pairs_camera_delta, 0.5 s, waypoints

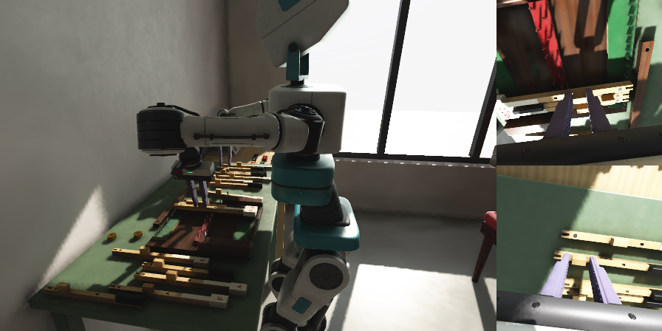R -124 -11 1457, 1 94 34, 98 5 -18, 36. L -168 130 951, 6 81 59, -98 -5 17, 25. Base. Camera 525, -1 -94 -34

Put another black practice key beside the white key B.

R: position x=+0 y=+5 z=+2 rotation rx=+0.3 ry=-0.1 rz=+0.3 grip=-24 | L: position x=+0 y=+15 z=+5 rotation rx=-0.4 ry=-0.1 rz=+0.2 grip=+11 | base forward=+0 left=+0 turn_left=+0.0
